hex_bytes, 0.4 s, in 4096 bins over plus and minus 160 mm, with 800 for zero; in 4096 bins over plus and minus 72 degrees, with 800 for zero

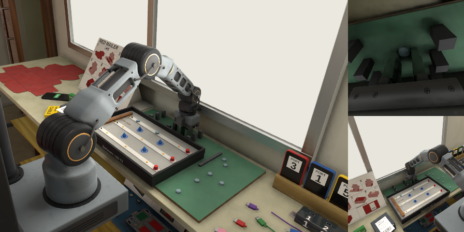R 92 674 1120, 0 100 1, 69 1 -72, 22. Base. Camera 698, 3 47 88, 100 -6 0

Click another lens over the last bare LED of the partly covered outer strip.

7FA8027BD800800800FFE800800800
